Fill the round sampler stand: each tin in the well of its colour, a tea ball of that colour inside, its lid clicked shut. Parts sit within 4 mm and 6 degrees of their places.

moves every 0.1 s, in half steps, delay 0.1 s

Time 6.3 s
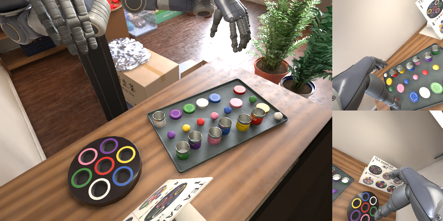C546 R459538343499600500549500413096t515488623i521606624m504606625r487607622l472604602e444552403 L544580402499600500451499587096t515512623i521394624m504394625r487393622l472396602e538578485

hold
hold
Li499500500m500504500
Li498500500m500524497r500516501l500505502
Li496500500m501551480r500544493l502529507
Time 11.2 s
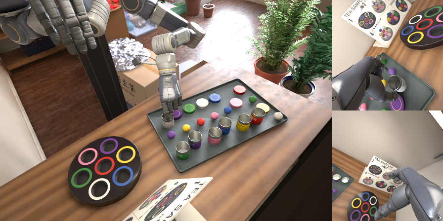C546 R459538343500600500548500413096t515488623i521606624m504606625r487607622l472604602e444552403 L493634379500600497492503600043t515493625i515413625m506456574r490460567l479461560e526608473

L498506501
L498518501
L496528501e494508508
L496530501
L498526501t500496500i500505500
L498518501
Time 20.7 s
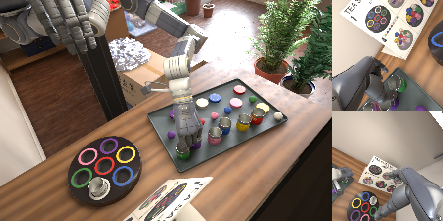C546 R459538343500600500549500413096t515488623i521606624m504606625r487607622l472604602e444552403 L506634343501600498484502599038t515489624i515417626m506456574r490460566l478461559e524598444

hold
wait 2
L498512501
L496526501500502500500
L496532501
L498530501t500496500i500504500
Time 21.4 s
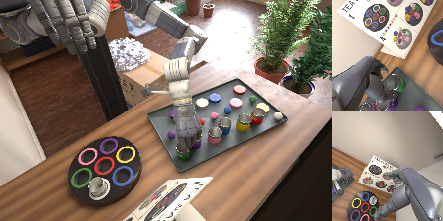C546 R459538343500600500548500413096t515488623i521606624m504606625r487607622l472604602e444552403 L505637343501600498485502599038t515489624i515417626m506456574r490460566l478461559e523599445

L499522502t500495500i500505500
L497514503
Lt500496500i500505500
L498500501t500496500i500506500
hold
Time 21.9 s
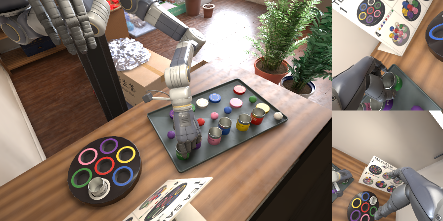C546 R459538343500600500548500413096t515488623i521606624m504606625r487607622l472604602e444552403 L505642343500600498485502599030t515485624i515422626m506456574r490460566l478461559e522602446

Lt500496500i500506500
Li500504499
Lt501493499i501508498m500500498r500499498l501500498
Lt501488498i501511497m500500497r500500497
Li501511498l501500497
L498494501t501487498i501511498m500500497r500500497
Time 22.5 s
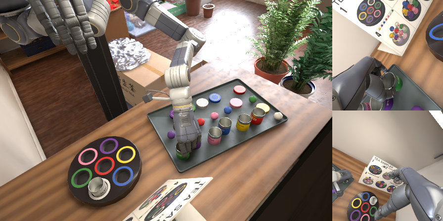C546 R459538343500600500548500413096t515488623i521606624m504606625r487607622l472604602e444552403 L505642343501600498485502599026t515483624i515427625m506456572r490459564l479460558e522602446

L494474500t501488498m500500497r500500497l500500498
L487452498m500500497l500500498e509476487
L467438493500504500500m500500497r500500497l500500498e507466475
L442434488500508500500e497468463
L421448482500510500500m500500497r500499497l500499498e486474454
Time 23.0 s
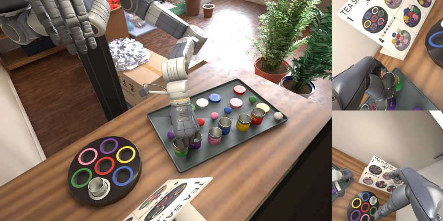C546 R459538343500600500548500413096t515488623i521606624m504606625r487607622l472604602e444552403 L502633342500600497486503599026t515482624i515427625m506456568r490460561l479460555e523598443

L408464478500512500500e479478450
L403480477500514500500m500500497r500499498l500499498e472482448
L403490477500514500500
L401496477500512500500
L401498475500512500500m500499499r500499499l500499499
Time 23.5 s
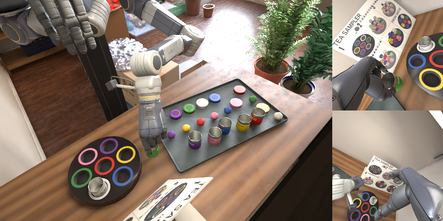C546 R459538343500600500548500413096t515488623i521606624m504606625r487607622l472604602e444552403 L478625336500600498498502600026t515482624i515427625m506456564r490459557l478459552e517592430

L401498475498512501500e455488453
L401498477498512501500e453486456
L401500477500514500500t500488498r499499499e447488455
L401500477500514500500e441488457
L403502477498512501500e438488460
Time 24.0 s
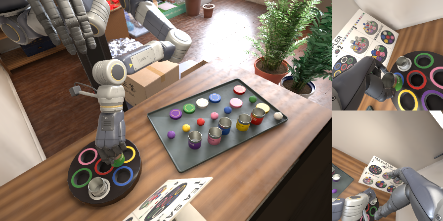C546 R459538343500600500549500413096t515488623i521606624m504606625r487607622l472604602e444552403 L451625330500600498510502599026t515482624i515427625m506455563r490458556l478458551e503589417

L403508477498512501500e435492465
L410520479498512501500e435498471
L421528482498510501500e439500479
L447534489500508500500
L474534495
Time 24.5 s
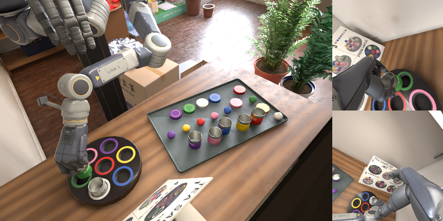C546 R459538343500600500548500413096t515488623i521606624m504606625r487607622l472604602e444552403 L425629323499600498521503598026t515482624i515427625m506455563r490458556l478458551e485587408

L492522500
L499508502498500501500
hold
hold
hold
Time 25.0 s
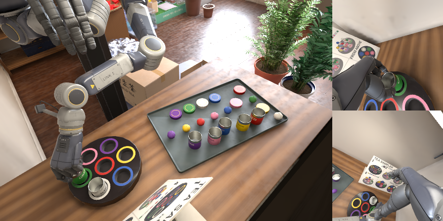C546 R459538343500600500549500413096t515488623i521606624m504606625r487607622l472604602e444552403 L422634323499600497523503597026t515482624i515427625m506455563r490458556l478458551e482589407

hold
L501498504
hold
L501498502
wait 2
Lt501486498i502514498
L499502504t501482496i502518496
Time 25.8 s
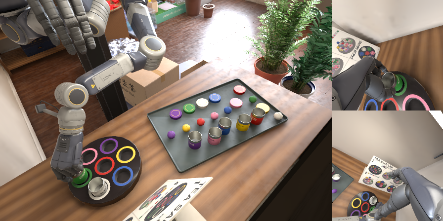C546 R459538343500600500548500413096t515488623i521606624m504606625r487607622l472604602e444552403 L422634323499600497523503597026t515482624i515427625m506455563r490458556l478458551e482589407

L499506504t502481496r500499500
L499510504t502480496i502519496
L499510502
L499508502
L499508502
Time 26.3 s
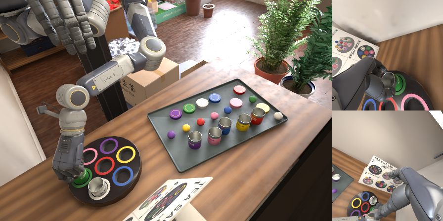C546 R459538343500600500549500413096t515488623i521606624m504606625r487607622l472604602e444552403 L422636323499600497523503597025t515481624i515427625m506455563r490457556l478458551e482590408

L501510502
L501510502
L499508502
L499508502
L499508502
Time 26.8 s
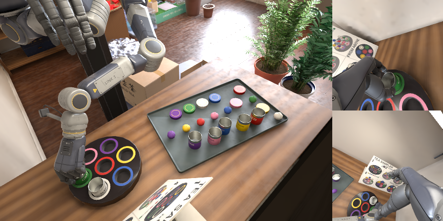C546 R459538343500600500548500413096t515488623i521606624m504606625r487607622l472604602e444552403 L422639323499600497523503597025t515481624i515427625m506455563r490457556l478458551e482591408

L501508502
hold
hold
L499500502
hold
hold
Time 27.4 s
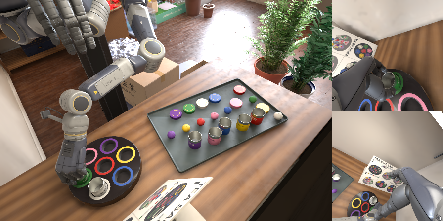C546 R459538343500600500548500413096t515488623i521606624m504606625r487607622l472604602e444552403 L422641323499600497523503597025t515481624i515427625m506455563r490457556l478458551e481592409

hold
Lt501490498i502510498
L499498502t500501500i500501500
Lt500502500i500499500
Lt500503500i499497500
L501496502t500503500i500496500
L501492504t500504500i500494500m500501503r500501502l500501501
L504470505t500502500i500496500m500501507r500500504l500500503
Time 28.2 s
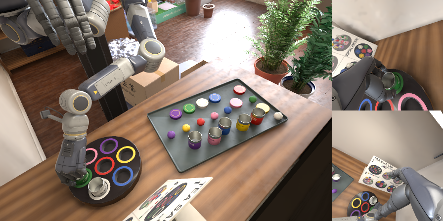C546 R459538343500600500548500413096t515488623i521606624m504606625r487607622l472604602e444552403 L422640323499600497523503597031t514485624i515423626m506455563r490457556l478458551e481592409

L512450507500498500500i500498500m500502507r500501505l500501504
L546448515500492500500m500501507r500503505l501503504e543482506
L577460527500488500500t501503500i501497500m500500505r500503504l501502505e566492520
L596474534500486500500r500502503e575506534
L603486536502486499500i500498500r500500502e573512541
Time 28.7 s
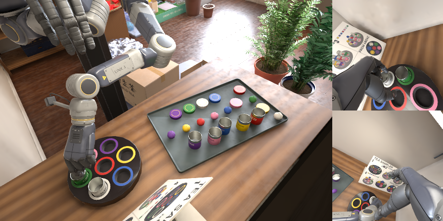C546 R459538343500600500549500413096t515488623i521606624m504606625r487607622l472604602e444552403 L434629327499600497516503599035t515488624i515418626m506457573r490460563l478461557e491589410

L603494538502484499500t500501500r500500502l500500502e568514546
L601498537502484499500e564516552
L601500537502486499500r500500502e557514552
L601500537501486498500m500500501e552516555
L601500537499484498500l501500500e548512555
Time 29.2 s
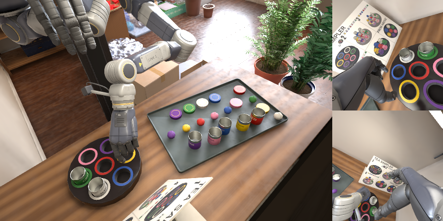C546 R459538343500600500549500413096t515488623i521606624m504606625r487607622l472604602e444552403 L463628336500600497502503600038t515490624i515417626m506457574r490460566l478461560e510593424

L602500534500484500500e544510556
L602500534502484499500e538508556
L600498535502484499500e533508555
L598500535500486500500e531506555
L598502535500486500500
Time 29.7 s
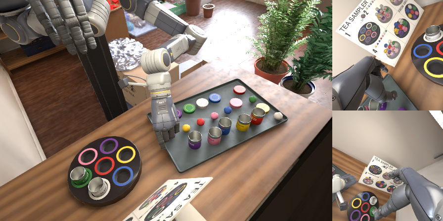C546 R459538343500600500549500413096t515488623i521606624m504606625r487607622l472604602e444552403 L492628346500600497487503599038t515490624i515417626m506457575r490460566l479461560e522596440

L598506533502484499500
L591512531502486499500
L568518524499490498500
L540522515499492498500e505506524
L517514507
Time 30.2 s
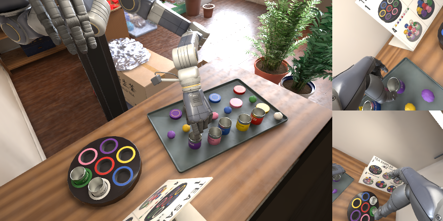C546 R459538343500600500549500413096t515488623i521606624m504606625r487607622l472604602e444552403 L516632353501600497475503597038t515490624i515417626m506457575r490460566l479461560e527600454

L503504503
hold
hold
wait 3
L496496499
hold
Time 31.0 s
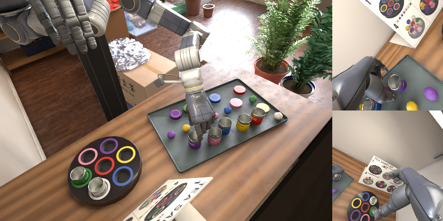C546 R459538343500600500549500413096t515488623i521606624m504606625r487607622l472604602e444552403 L517634354501600498474503596038t515490624i515417626m506457575r490460566l479461560e528600455

hold
hold
L498514501
L498528499
L498532501
L496530501t500496500i500504500
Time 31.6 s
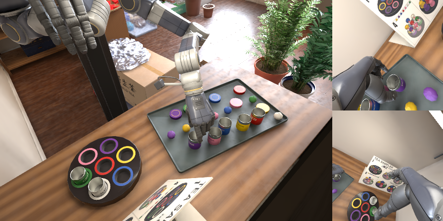C546 R459538343500600500548500413096t515488623i521606624m504606625r487607622l472604602e444552403 L517637353501600498474503596038t515490624i515417626m506457575r490460566l479461560e527601455

L496524501t500495500i500505500
L496514501t500495500
L498504501498502501500t500496500i500505500
Lt500496500i500506500
hold
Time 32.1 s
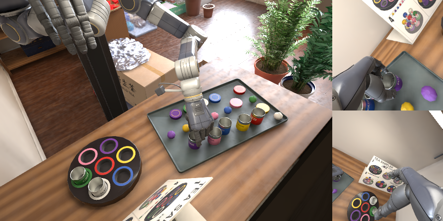C546 R459538343500600500548500413096t515488623i521606624m504606625r487607622l472604602e444552403 L517642353501600497474503597030t515485624i515422626m506457575r490460566l479461560e525604456

Lt500496500i500506500
Lt500497500i500504499m500500499r500500499
L496494501t501492499i501508498m500500497r500499498l500500498
L494474502t501488498i502511497r500500497
L485452500500502500500m500500497r500500497l501500497
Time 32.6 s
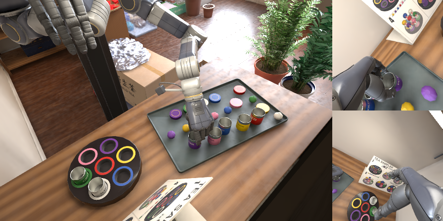C546 R459538343500600500548500413096t515488623i521606624m504606625r487607622l472604602e444552403 L517641353501600497475503597026t515483624i515427625m506456573r490460565l479461559e525604457

L462436499500506500500t500488498i501511498m500500497r500500497e512468478
L437434498500510500500m500500497r500500497l501499497
L416448498502512499500m500500497r500500497
L401466498502514499500
L397480497500516500500t501489498m500500497r500499497l500500498e489492462
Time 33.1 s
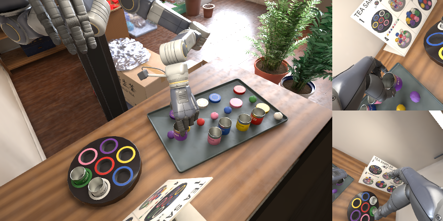C546 R459538343500600500548500413096t515488623i521606624m504606625r487607622l472604602e444552403 L501626353500600497482503598025t515482624i515427625m506456568r490460561l479460555e527598451

L397490497500516500500e484494461
L396498500500516500500e479498458
L393500499501518502500m500500497r500499498l500499498e474498456
L393498499501518502500e471498452
L395500498500516500500e466496450
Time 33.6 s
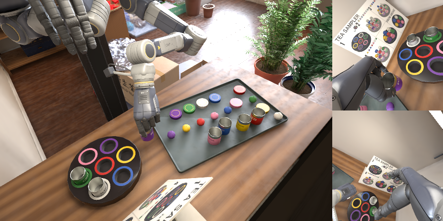C546 R459538343500600500548500413096t515488623i521606624m504606625r487607622l472604602e444552403 L473625352500600498499502600026t515482624i515427625m506456565r490459558l479460552e522597440

L395504498500516500500m500499499r499499499l500499499e462498451
L397508497500516500500e459500454
L401518498498516501500e458502458
L412528499498514501500
L442536501500508500500
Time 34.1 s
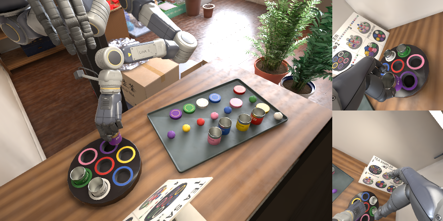C546 R459538343500600500549500413096t515488623i521606624m504606625r487607622l472604602e444552403 L445628352500600497514503599026t515482624i515427625m506455563r490458556l478458551e511596427

L469536501500504500500
L488522502
hold
hold
hold
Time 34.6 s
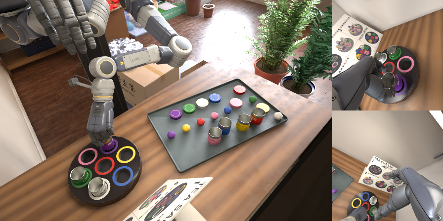C546 R459538343500600500549500413096t515488623i521606624m504606625r487607622l472604602e444552403 L439634352500600498517502599026t515482624i515427625m506455563r490458556l478458551e506599424

hold
hold
hold
L501500502
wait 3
L499502502t501483497i502517497r500499500
L497506503t501482496i502518496
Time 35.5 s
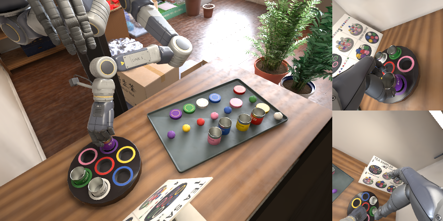C546 R459538343500600500548500413096t515488623i521606624m504606625r487607622l472604602e444552403 L439634352499600498517503599026t515482624i515427625m506455563r490458556l478458551e506600425

L497508503t501481496i502519496r500499499
L499508502
L499510502
L499510502i503519496
L498508501
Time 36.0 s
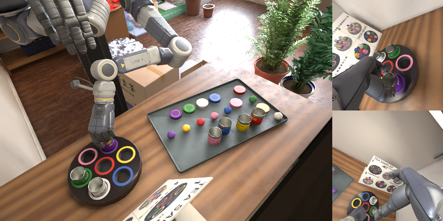C546 R459538343500600500548500413096t515488623i521606624m504606625r487607622l472604602e444552403 L439637352499600498517502599025t515482624i514427625m506455563r490457556l478458551e506601425

L498508501
L499510502
L499510502
L499510502
L499510502
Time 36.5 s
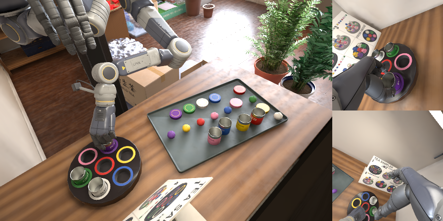C546 R459538343500600500548500413096t515488623i521606624m504606625r487607622l472604602e444552403 L439640352499600498517503599025t515482624i515427625m506455563r490457556l478458551e506602426

hold
L498502501
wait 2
L499500502t501486498i502514497
Lt500495499i500505499
Lt500501500i500499500
L498498501t500502500i500498500
Lt500503500i500497500
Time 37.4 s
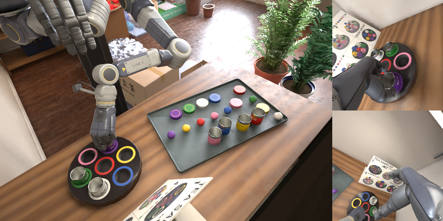C546 R459538343500600500548500413096t515488623i521606624m504606625r487607622l472604602e444552403 L439641352499600498517503599028t515483624i515425625m506455563r490457556l478458551e506603427

L501492502t500504500i500496500
L505474503t500504500i500495500m500501505r500502504l500502504e509484495
L515456502500498500500t500502500m500500506r500501504l500501503
L547458505500492500500i500498500m500499507r500502507l501502506
L579468506500486500500t500502500i500497500m500500506l501500503
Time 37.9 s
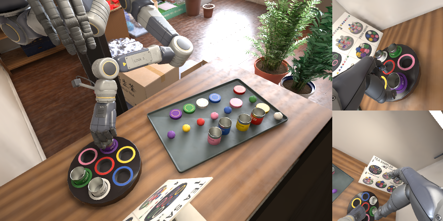C546 R459538343500600500548500413096t515488623i521606624m504606625r487607622l472604602e444552403 L442634352499600497515503599034t515487624i515420625m506456568r490458559l478460554e507600426

L596478507500484500500m500501505r500500504l500500503e544494541
L602488507500484500500r500500502l500500502e543496548
L602494507500484500500m500500502r500500502e538502551
L600498508499482498500e533502548
L600500508499482498500r500500502l501500501e528500546
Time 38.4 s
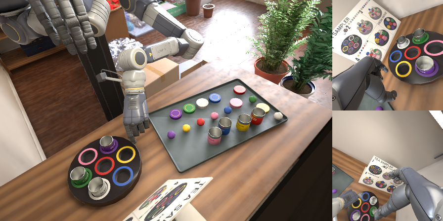C546 R459538343500600500549500413096t515488623i521606624m504606625r487607622l472604602e444552403 L469631354499600497500503600037t514489624i515417625m506456574r490459565l478460558e519600438

L600498508500482500500e524500545
L600498508500482500500e521498542
L600500508502484499500l500501501
L602500505501484498500
L600498506499482498500
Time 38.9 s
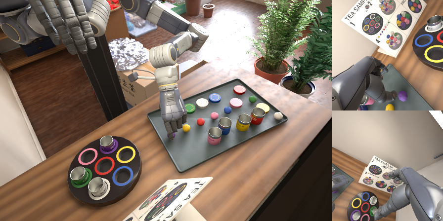C546 R459538343500600500549500413096t515488623i521606624m504606625r487607622l472604602e444552403 L498631355500600498483502599037t515489624i515417625m506456574r490459566l479461559e526600451

L600498506500482500500e514492527
L600500508500484500500e513490523
L596502507499484498500e510492520
L588506507499484498500e508494512
L568510505500488500500e504498507
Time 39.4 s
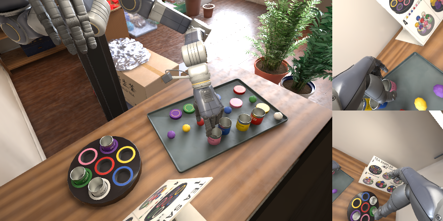C546 R459538343500600500549500413096t515488623i521606624m504606625r487607622l472604602e444552403 L526631356501600498467503594038t515489624i515417625m506456574r490459566l479461560e529598458

L545512503500492500500e501500504
L521508502499496498500
hold
hold
hold
hold
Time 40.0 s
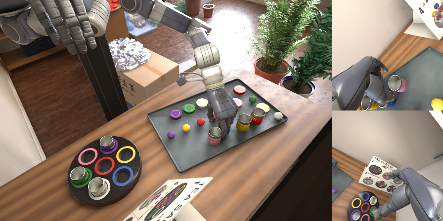C546 R459538343500600500548500413096t515488623i521606624m504606625r487607622l472604602e444552403 L535634357501600498462503593038t515489624i515417625m506456574r490459566l479461560e530598460

L496498501
hold
L494498502
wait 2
L498498501
L498500499
L498510499500498500500
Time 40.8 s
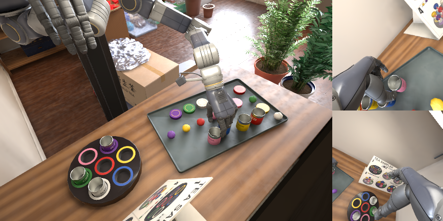C546 R459538343500600500548500413096t515488623i521606624m504606625r487607622l472604602e444552403 L535634357501600498462503593038t515489624i515417625m506456574r490459566l479461560e530598460

L498524501
L498530501
L498530501t500495500i500504500
L496522501i500505500
L496512501
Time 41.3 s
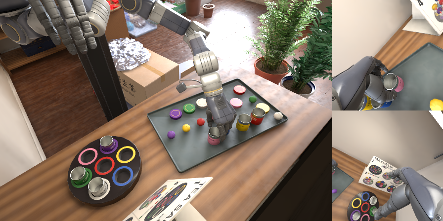C546 R459538343500600500548500413096t515488623i521606624m504606625r487607622l472604602e444552403 L535641356501600498462502592035t515487624i515419625m506456574r490459566l479461560e528601460

L498504501t500496500i500505500
Li500505500
Lt500497500i500505500
Lt500501500i500501500
Lt501497500i501504499r500500499l500500499
L498494501t501492499i501508498m500500497r500500497l501499498
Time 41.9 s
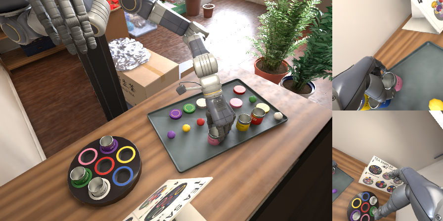C546 R459538343500600500548500413096t515488623i521606624m504606625r487607622l472604602e444552403 L535642356501600498462503592028t515484624i515425626m506456574r490459566l479461560e528602460

L496472501t501488498i501511498l501500497
L488446502500502500500m500500497r500500497l501499497
L470424497500504500500t501488499i501510499m500500497r500500497e514464485
L448418493500508500500i501511499m500500497r500500497l501500498e514460477
L422438490500512500500m500500497r500500497l500500498e506472471
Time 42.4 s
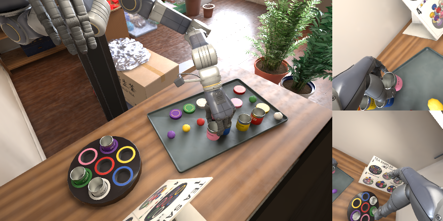C546 R459538343499600500548500413096t515488623i521606624m504606625r487607622l472604602e444552403 L532632356501600497463503593026t515482624i515426625m506456571r490459562l479460556e530598459

L402464487500514500500t500489498i501512498m500500497r500500497l500500498
L393484486502514499500
L392494487502516499500m500500497r500499497l500499498
L390498487500516500500e484498459
L390500487500516500500m500500497r500499498l500499498e482496455
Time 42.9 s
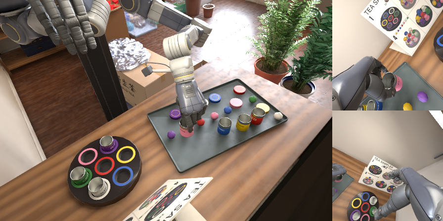C546 R459538343500600500548500413096t515488623i521606624m504606625r487607622l472604602e444552403 L507623353501600498476502597026t515482624i515426626m506456566r490459559l479460553e528595450

L391498485500516500500e477498451
L391498485501516502500e472498448
L392498487501516502500m500499499r500499499l500499499e467494445
L390500487500516500500e465494446
L392498487498516501500e461494447
